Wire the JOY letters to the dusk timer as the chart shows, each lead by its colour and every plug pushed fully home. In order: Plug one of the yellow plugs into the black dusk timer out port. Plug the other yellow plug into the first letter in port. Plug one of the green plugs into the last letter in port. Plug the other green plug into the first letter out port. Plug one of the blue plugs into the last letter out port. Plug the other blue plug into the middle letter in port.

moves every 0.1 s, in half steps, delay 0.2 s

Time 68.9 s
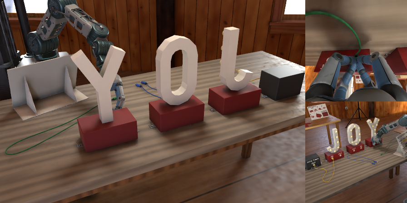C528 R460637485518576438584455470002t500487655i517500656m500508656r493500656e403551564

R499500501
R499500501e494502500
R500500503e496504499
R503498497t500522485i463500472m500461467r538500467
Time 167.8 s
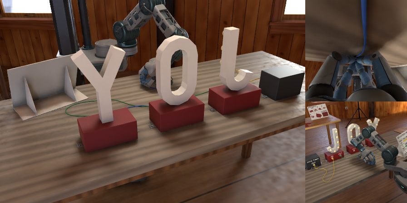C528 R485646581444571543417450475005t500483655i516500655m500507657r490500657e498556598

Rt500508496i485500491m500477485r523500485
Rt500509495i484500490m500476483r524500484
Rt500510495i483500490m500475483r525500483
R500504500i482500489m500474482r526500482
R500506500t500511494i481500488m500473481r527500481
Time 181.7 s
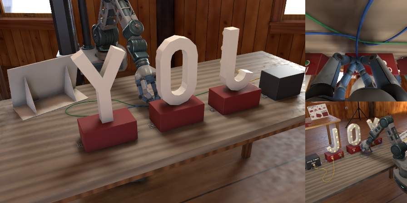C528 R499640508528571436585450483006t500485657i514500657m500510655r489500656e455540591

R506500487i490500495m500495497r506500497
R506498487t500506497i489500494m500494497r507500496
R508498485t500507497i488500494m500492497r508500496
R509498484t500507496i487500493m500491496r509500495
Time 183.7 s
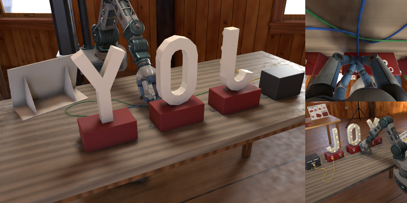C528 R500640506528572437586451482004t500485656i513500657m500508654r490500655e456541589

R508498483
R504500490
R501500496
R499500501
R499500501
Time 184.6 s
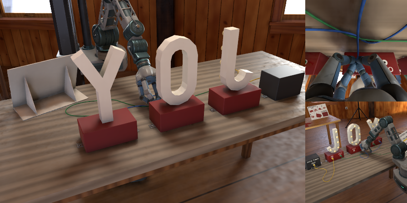C528 R500640506529571436585450483004t500485656i513500657m500508655r490500655e456540590

Rt500501499i497500497m500503500r499500499
Rt500496501i505500500m500510502r491500502
Rt500495501i506500500m500510502r491500502
Ri506500501m500508502
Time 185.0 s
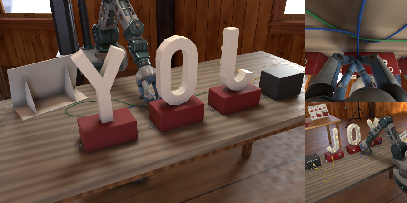C528 R500639506528571436585451483005t500485657i514500657m500509655r490500655e456540590

Rt500498500
R500500500t500499500
R499500504t500501500i499500500
R497500506t500501500i499500500
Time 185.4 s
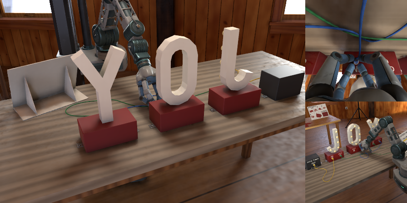C528 R501639505529571436585450483020t500479658i520500657m500519657r481500657e456541589

R499498504
R497496506
R496496510t500494500i506500500m500506500r494500500
R494492516t500493500i507500500m500507500r493500500e485494511
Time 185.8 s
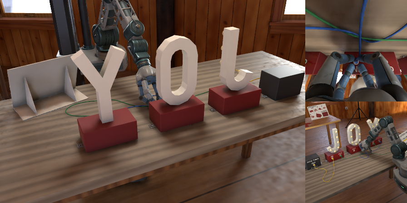C528 R500639506529571436585450483021t500480658i520500658m500520657r480500657e456540590

R491488522
R487476526
R489466527
R489456527r499500500
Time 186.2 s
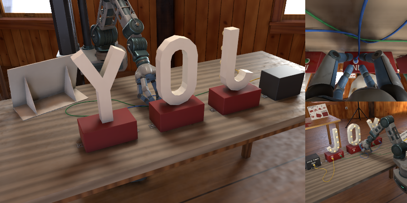C528 R499638508529571436585450483032t500474657i525500658m500525657r475500657e453539592

R488450525t500494500i506500500m500506500r494500500
R491442524t500492500i507500500m500508500r492500500
R493440523t500495500i505500500m500505500r495500500
R491438519t500489500i512500500m500512500r488500500
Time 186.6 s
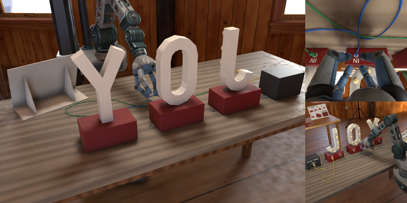C528 R496629515529571435585450483037t500472658i528500658m500528657r472500658e448534600

R492442515
R495450512
R499460507
R499474501
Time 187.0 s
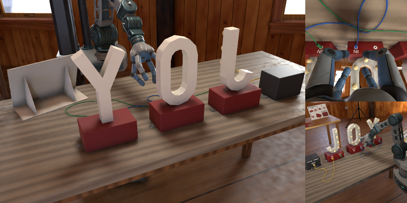C528 R494616519529571436585450483061t500459658i540500658m500539657r460500658e441531610

R499484499
hold
hold
hold
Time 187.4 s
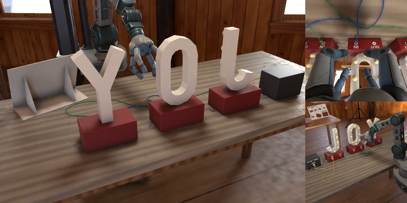C528 R494610520529571436585450483067t500457658i543500658m500543657r457500658e438530613

hold
hold
hold
hold
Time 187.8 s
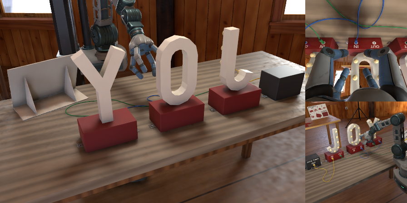C528 R494610520529571436585450483067t500457658i543500658m500543657r457500658e438530613

hold
hold
hold
hold
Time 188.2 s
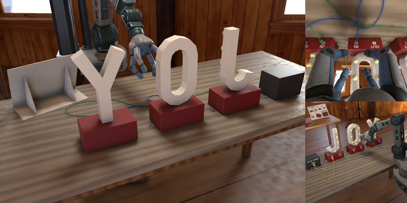C528 R494610520529571436585450483067t500457658i543500658m500543657r457500658e438530613

done
